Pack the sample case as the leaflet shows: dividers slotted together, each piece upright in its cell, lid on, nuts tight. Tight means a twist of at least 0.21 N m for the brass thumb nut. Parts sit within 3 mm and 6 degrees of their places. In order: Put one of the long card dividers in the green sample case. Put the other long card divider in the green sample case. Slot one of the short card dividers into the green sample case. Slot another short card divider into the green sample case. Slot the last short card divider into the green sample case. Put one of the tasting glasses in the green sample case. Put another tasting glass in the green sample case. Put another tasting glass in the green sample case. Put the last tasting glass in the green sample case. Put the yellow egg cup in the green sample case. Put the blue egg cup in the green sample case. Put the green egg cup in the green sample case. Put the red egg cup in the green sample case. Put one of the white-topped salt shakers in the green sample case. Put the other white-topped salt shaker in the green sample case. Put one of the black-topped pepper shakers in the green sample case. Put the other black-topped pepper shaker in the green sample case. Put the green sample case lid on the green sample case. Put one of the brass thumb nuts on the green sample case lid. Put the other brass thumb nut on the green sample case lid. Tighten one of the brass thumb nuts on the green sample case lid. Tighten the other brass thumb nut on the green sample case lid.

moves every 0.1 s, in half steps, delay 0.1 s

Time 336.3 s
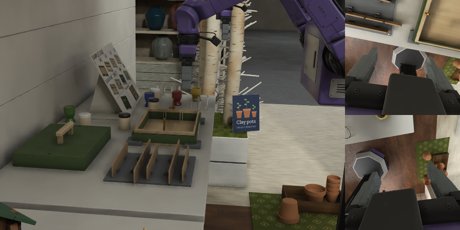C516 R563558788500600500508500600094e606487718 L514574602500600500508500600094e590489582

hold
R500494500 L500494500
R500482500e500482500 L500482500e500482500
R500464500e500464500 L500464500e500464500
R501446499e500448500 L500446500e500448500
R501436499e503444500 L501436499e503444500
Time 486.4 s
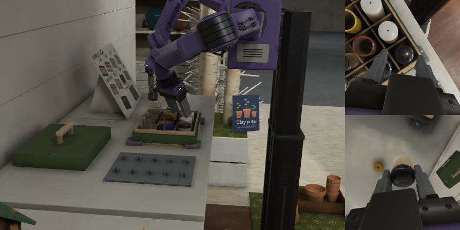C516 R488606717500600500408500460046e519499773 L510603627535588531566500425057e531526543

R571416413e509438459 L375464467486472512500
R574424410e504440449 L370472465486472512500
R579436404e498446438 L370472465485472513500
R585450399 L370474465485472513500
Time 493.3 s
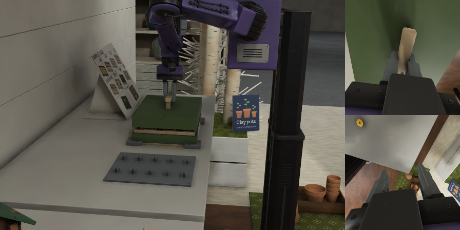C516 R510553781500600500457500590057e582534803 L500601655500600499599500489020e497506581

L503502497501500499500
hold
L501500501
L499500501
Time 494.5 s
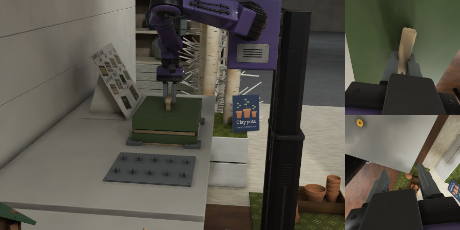C516 R509553781500600500457500590057e582534803 L500602654500600500599500489020e497507580

L502498504
hold
L500500503
L500502500
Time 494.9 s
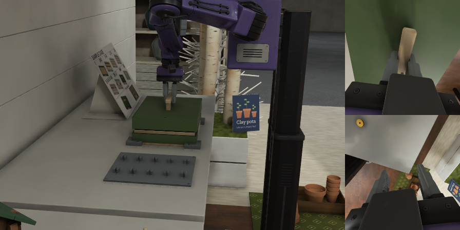C516 R509553781500600500457500590057e582534803 L500602654500600500599500489020e497507581

L500506500
L501510499
L501510499
L501512499
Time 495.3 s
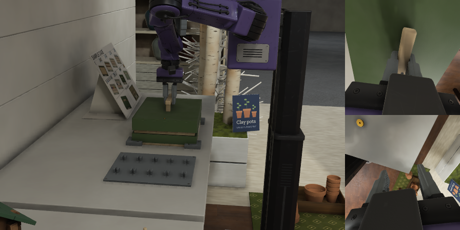C516 R509553781500600500457500590057e582534803 L500604654500600500599500489020e497508581

L500512500
L500512500
L500510500e497514500
hold
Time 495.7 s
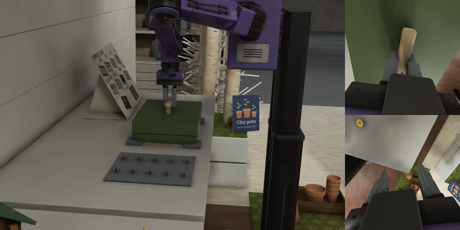C516 R509553781500600500457500590057e582534803 L500606654500600500599500489020e496509582

hold
hold
L501504499500500500530
hold
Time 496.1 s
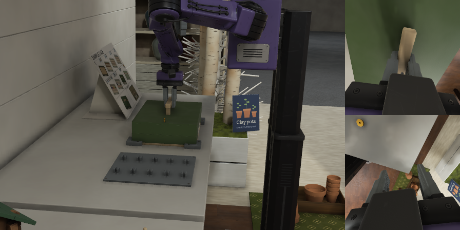C516 R510553781500600500457500590057e582534803 L500606654500600500599500489022e496510581

hold
L500500500
L500498500
L500476503
L500446506
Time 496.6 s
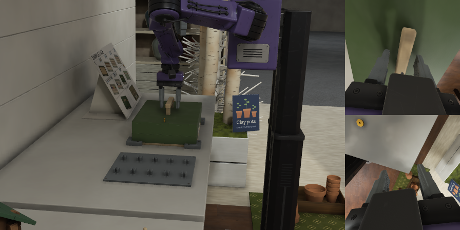C516 R510553781500600500457500590057e582534803 L500607654500600500599500489050e496510581

L501428525504494501500
L501428551510486501500e505464515
L505450585516478501500e490482543
L505476612521470501500e479496566
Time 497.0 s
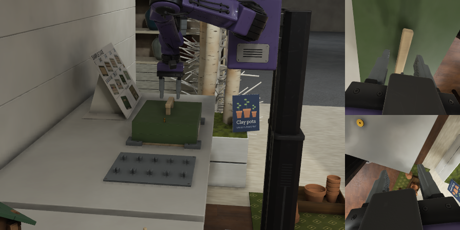C516 R510553781500600500457500590057e582534803 L500599656499600501600501491050e497504582

L505500629524466501500e473506587
L504512636526464502503e473516596
L502522637526464502500e476524598
L504530636527464503500e480532600
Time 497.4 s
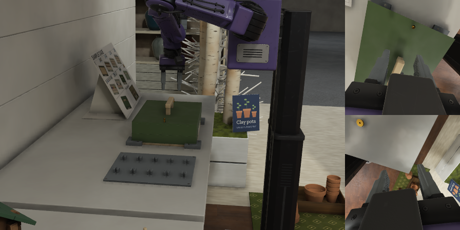C516 R509553781500600500457500590057e582534803 L501594675498599512600501508050e493504595

L502542632527464506500e486538602
L502552626527462509500e493544606
L501562622526462511500e500552610
L500568619524464512500e506562605
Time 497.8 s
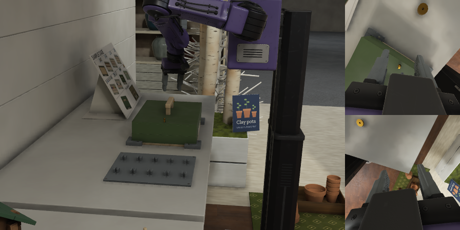C516 R510553781500600500457500590057e582534803 L501600698491596525596501529052e491510613

L500570616524464512500e514570604
L500572613524464512500e521578600
L500562599523468511500e528572587
L501552581519474509500e526574563
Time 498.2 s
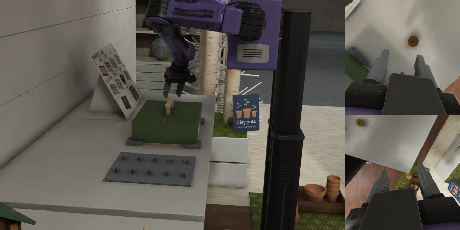C516 R510553781500600500457500590057e582534803 L501613720477591535585501552053e493521631

L500532552513484507500e518558536
L501518525e509538514
hold
hold
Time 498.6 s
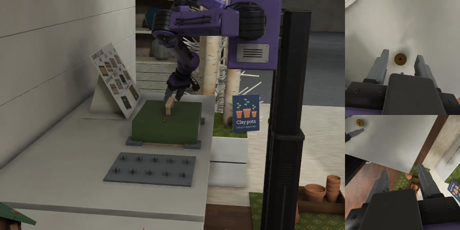C516 R510553781500600500457500590057e582534803 L501620731469587539578500562053e496531640

hold
L497520500e501528496
L497540500499498501500e505552494
L496554499e508558497
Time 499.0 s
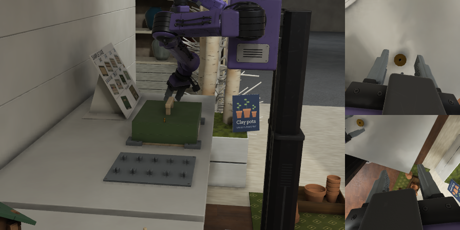C516 R510553781500600500457500590057e582534803 L501620731469586539578500562053e496532639

L499550499e510546501
L499534499e507524501
L501516499
hold
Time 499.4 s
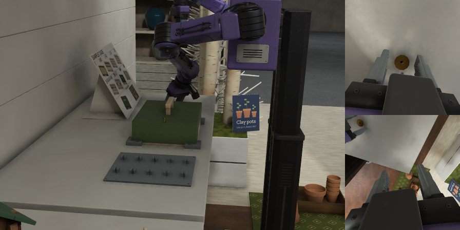C516 R509553781500600500457500590057e582534803 L501628731468587539578501563053e498541639

L501500499500500500460
L500500500500500500460
L500500500500500500460
hold
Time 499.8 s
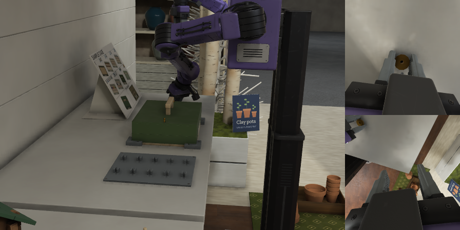C516 R510553781500600500457500590057e582534803 L501629731468587539578501563029e498541639

R496502502 L499494499
R479518510499498501500 L498468493500502500500
R457536520497496503500 L498436482500504500500
R433556530496494507500 L499418452500512500500
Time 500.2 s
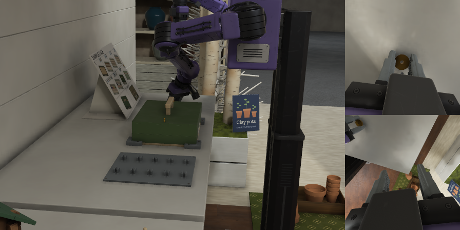C516 R508555782499600500457500590057e582534803 L501627731468587539578501562028e498540639

R418568538496492510500e477486503 L498414421501518499500e459430409
R409578541495490511500 L496416397500524500500
R408582542496490513500 L497416387500526500500
R411586542496490513500 L498418383499526499500e485424370
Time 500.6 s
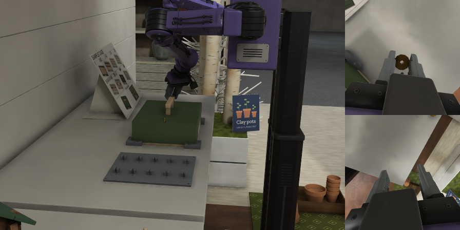C516 R494566788496600496453502588057e578532804 L500612718472586543584500554028e491529626

R415590541496490513500 L498422383499526499500e498428360
R419596539496490513500 L497426381499526499500
R423600538496490513497 L495428377499528499500
R429604535496490513500 L492434374499528499500
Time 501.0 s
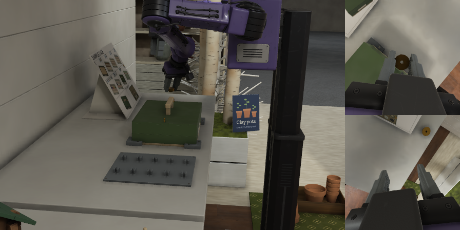C516 R481580794491599493448502586057e570522804 L500600700478586546591501542028e490516603

R432606532495492511500 L491438373499528499500e564444345
R433606530495492511500 L487448372500528500500
R434608532495492511500 L481458369500528500500
R433606530496490513500 L475470366500526500500e608506351
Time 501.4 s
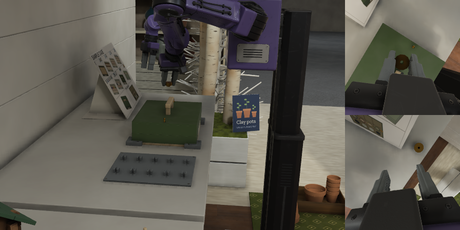C516 R470598799487598489444502583054e556514802 L498590679486587548596501526028e499506577

R436604530496490513500 L475480363499526499500e616532362
R444588524495492511500 L482488362499526499500e627554375
R458570518 L495494360499528499500
R476540511497498506500 L509502360499530499500
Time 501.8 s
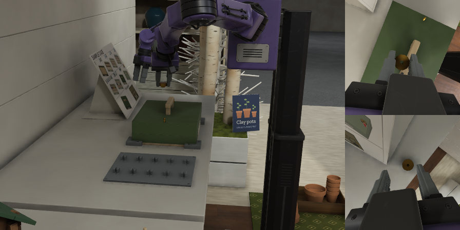C516 R458617804482597484439501579054e540520796 L493585652494587550600501509028e519509552

R490518505 L519514364499530499500
L524544379500526497500
L520574400500520497500
L514592433499512499500
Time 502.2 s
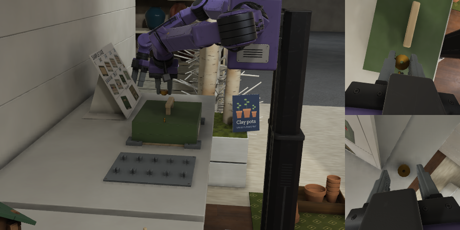C516 R456620805480597483438501578054e536524794 L496589630503586550600501493028e543523539

L507588463
L502560486
L501530496
R500500500 L500508497500500500500
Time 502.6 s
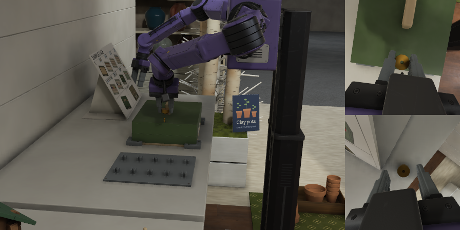C516 R456621805480597484438500579054e536524794 L497602624505587550599500489028e548527538

hold
L501500499
L500500497
L498504490
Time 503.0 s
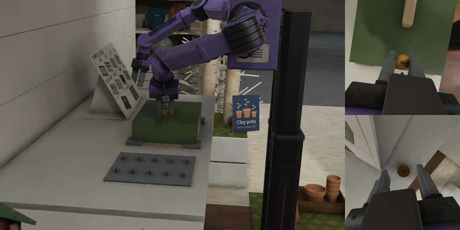C516 R456620805480597484438500579054e536524794 L497603624505587550599500489028e547527538

L495508482500502500500
L497508483
hold
hold
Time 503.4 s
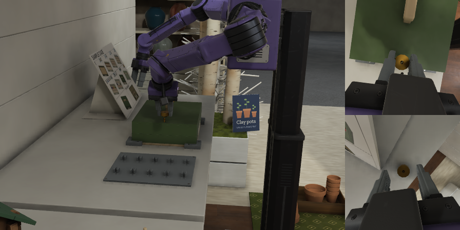C516 R456621805480597484438500579054e536524794 L497604621505587550599500488028e549528537

L499500499
hold
hold
L500504500
L499508501
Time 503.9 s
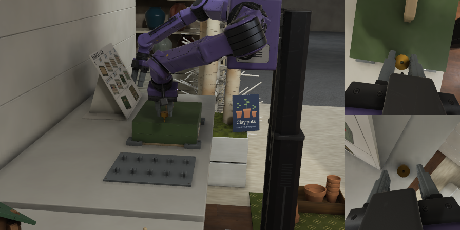C516 R456621805480597484438500579054e536524794 L496604621506587550599500489028e549528537

L499512501
L499514501500498500500
L500514500
L499514499
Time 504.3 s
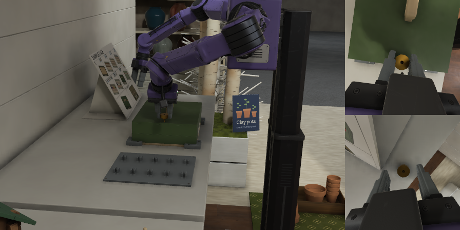C516 R456621805480597484438500579054e536524794 L496606621505587550599500489028e547527538

L500510497
hold
L499504499
L500500500
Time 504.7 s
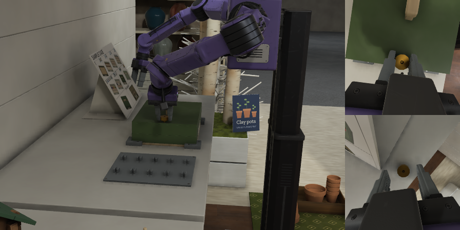C516 R456621805480597484438500579054e536524794 L496608621505586550599500489028e546527538

hold
hold
hold
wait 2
R500520500 L499500499
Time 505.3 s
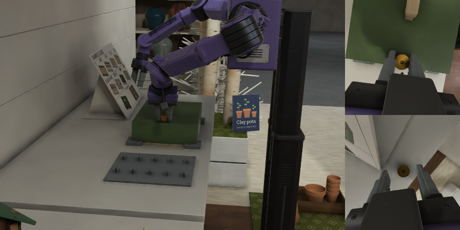C516 R456621805480597484438500579054e536524794 L496608621505587550599500489028e546527538

R499540499
R499554499500498500500
R499550499
R500534500
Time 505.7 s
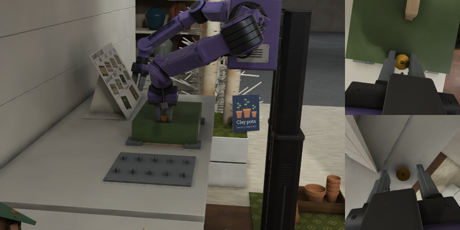C516 R455627805480597483438501578054e534527793 L496608621505587550599500489028e546527538

R501518499
hold
R500500500501500501460
R500500500501500501460
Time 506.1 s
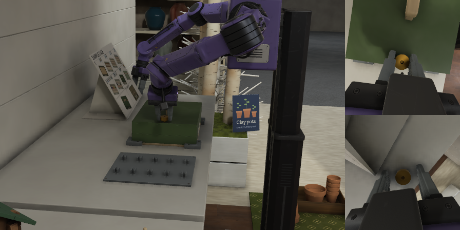C516 R456630805480597483437500578054e532530792 L496608621505587550599500489028e546527538

R500500500500500500460
R500500500500500500490
R501494499500500500490 L499500499499500499511
R506468497500500500490
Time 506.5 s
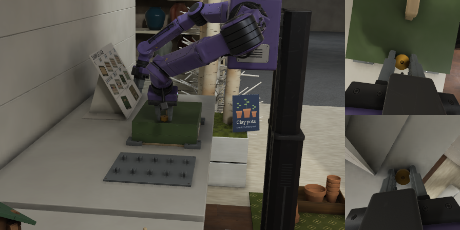C516 R456630805480597484437500578029e532530792 L496608621505587550599500489028e546527538

R515440495
R546420486
R577420471
R592432444e620460548
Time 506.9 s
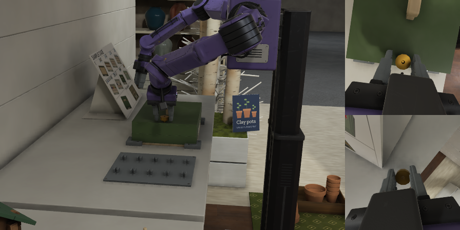C516 R460621804479597484438499578029e538523795 L496608621506587549599499489039e546526538

R588446415499500499500e616488538
R571462391e594506526
R555472375
R542480366
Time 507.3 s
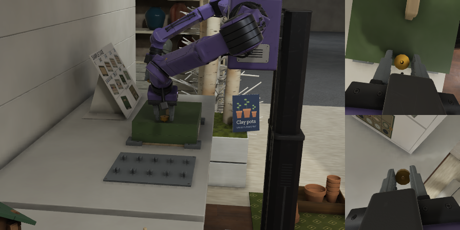C516 R473612793479596484438499578029e558519802 L496608621506587549599499489039e546527538

R537484365
R534486362
R534486365
R534488365e463476490
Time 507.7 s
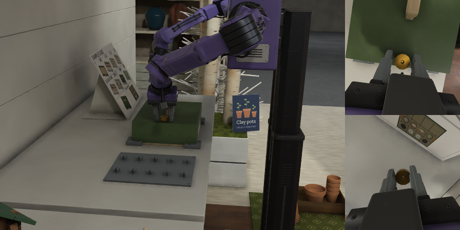C516 R480609767479597484438499578029e562519803 L496608621506587549599499489039e546526538

R534488365e454468487
R533488363e437462479
R533486363e424456470
R533486363e413454461
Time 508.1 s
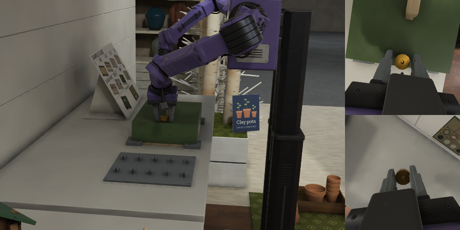C516 R486607744480597485438499578029e554514801 L496608621506587549599499489039e546527538

R534486365e405456449
R534486365e399460435
R534488365e397466425
R534486365e399472415
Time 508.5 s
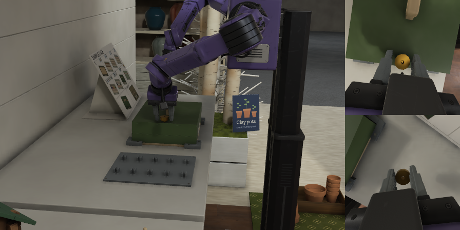C516 R492605721480597485438500578029e538506793 L496608621506587549599499489039e546526538

R533486363e401478404
R532486365e408482396
R532488370e418488392
R524498396e437498407
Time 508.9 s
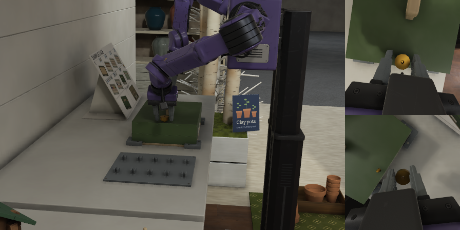C516 R497603701480597485438500578029e521501777 L496608621506587549599499489039e546526538

R518506426e456506431
R507508460
hold
hold
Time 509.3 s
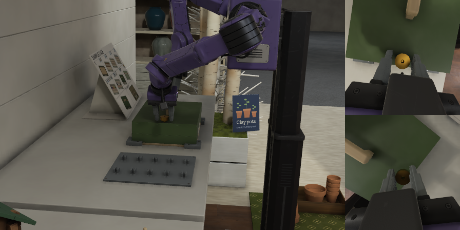C516 R500603686480597484438500578029e512501763 L496608621506587549599499489039e546526538

hold
hold
R510506510
R519510515
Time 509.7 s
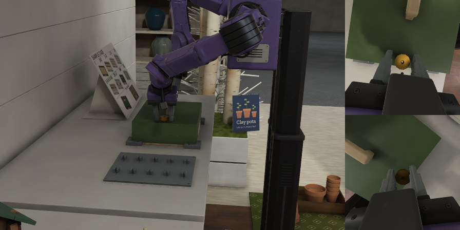C516 R500603686480597484438500578029e511501763 L496608621506587549599499489039e546526538

R519510515
hold
hold
R501500501
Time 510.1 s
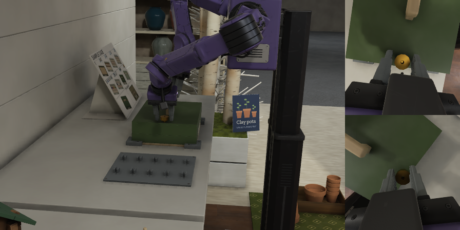C516 R503605688480597484438500578029e512502764 L496608621506587549599499489039e546526538

hold
hold
R501504501
R501510501
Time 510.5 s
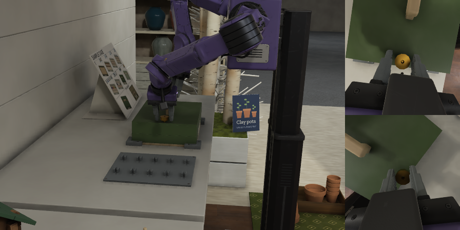C516 R503605688480597484438500578029e512502765 L496608621506587549599499489039e546526538

R500514500
R500514500
R500500500
hold
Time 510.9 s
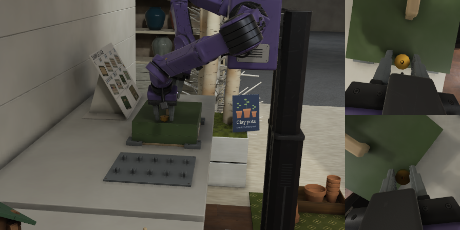C516 R503606688479597484438500578029e511503764 L496607621506587549599500489039e546526538

hold
hold
hold
hold
